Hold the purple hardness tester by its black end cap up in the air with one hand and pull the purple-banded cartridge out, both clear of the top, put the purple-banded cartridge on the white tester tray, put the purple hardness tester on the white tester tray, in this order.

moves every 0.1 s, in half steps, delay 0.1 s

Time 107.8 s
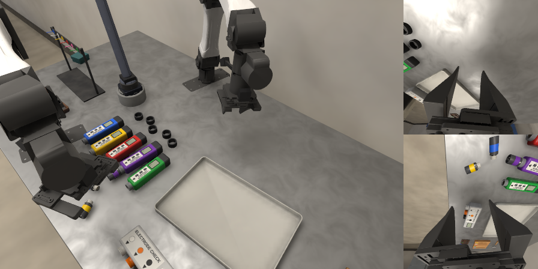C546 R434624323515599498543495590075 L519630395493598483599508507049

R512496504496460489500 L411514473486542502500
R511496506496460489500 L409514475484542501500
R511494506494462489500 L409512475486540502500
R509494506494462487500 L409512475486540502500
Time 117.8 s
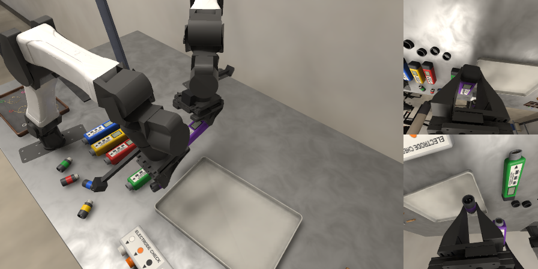C546 R477632335529593521440501580021 L501624380484598487570502429034

R558572491516500501500
R529574497
R510562502506500503500
R506544501
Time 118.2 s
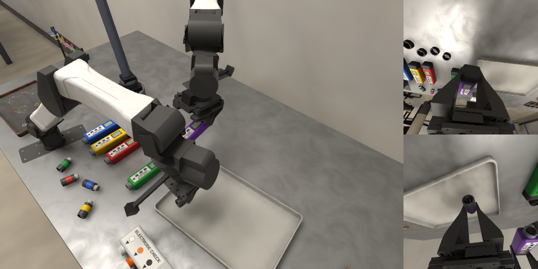C546 R489645333529591530440493579021 L501624380484598488570502429034

R504534503
R502530502
hold
hold
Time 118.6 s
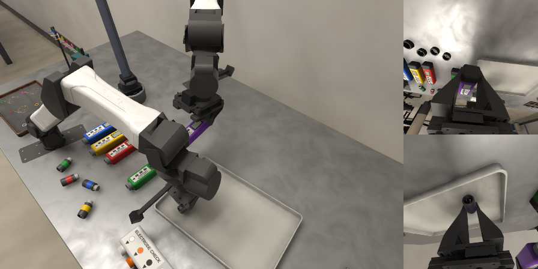C546 R489652333529591531440492579021 L501624380484598488570502429034

hold
R502504502
R502500502502500500521
hold
hold
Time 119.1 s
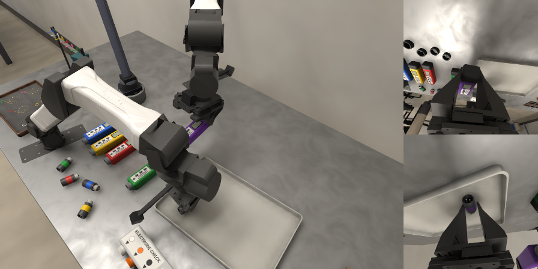C546 R489652333529591531440492579039 L501624380484598488570502429034

hold
hold
hold
R498484500 L508504487498500500500
R494464497500502498500 L517512468495498503500
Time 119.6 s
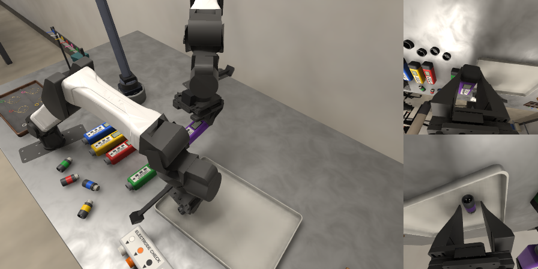C546 R489652333529591531440492579042 L501624380484598488570502429034

R485438492 L528520438489496506500
R470420483499506496500 L536526417485496508500
R446422471498512498500 L540532401482494509500
R425436463500520498500 L543534398480494511500
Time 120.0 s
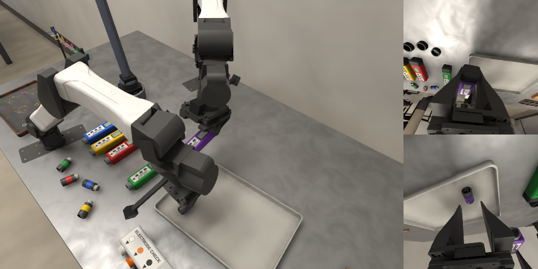C546 R487642331530590530441493581042 L506627371482597482572501431034

R409454459502524500500 L545532396480494511500
R402460458502526500500 L547532396480496511500
R403464458502524500500 L545540400482496511500
R411466461502524500500 L537550411486496510500
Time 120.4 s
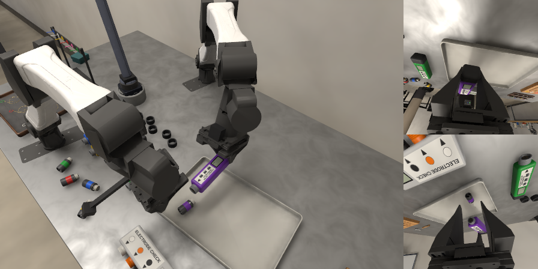C546 R471632323534591525453493588042 L515634352477592469575497434034

R428474470502520500500 L526564437493496507500
R450480482502512500500 L513574472501498504500
R473488492502506500500 L503562492504500503500
L499544496
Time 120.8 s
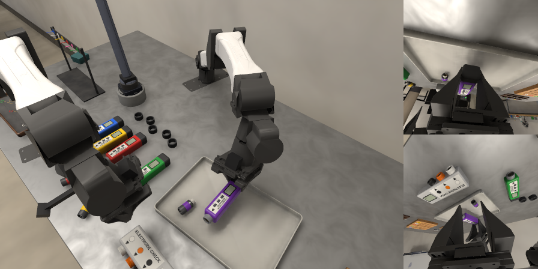C546 R457628316537591521465493593042 L520645340474590464577497437034

L496534497
R500496502 L496526497
hold
L497516495
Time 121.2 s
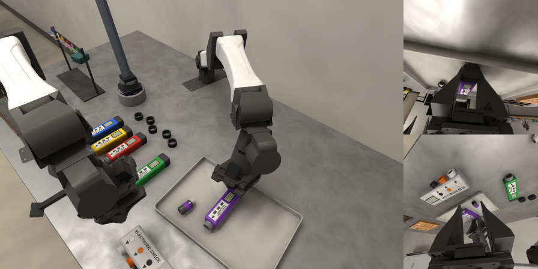C546 R456627316536591521466492594042 L520651340474590465577497437034

hold
hold
L499506496
L499502496500500502522
L497502495
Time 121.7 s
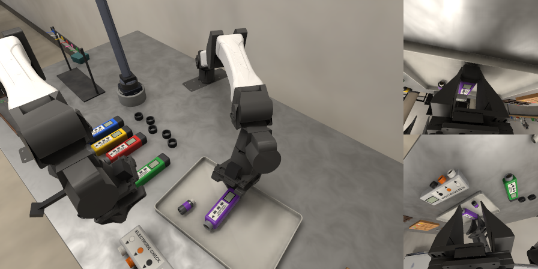C546 R456627316536591521466492594042 L520651340474590465577497437035

L497500495
hold
L498498500
L499486504
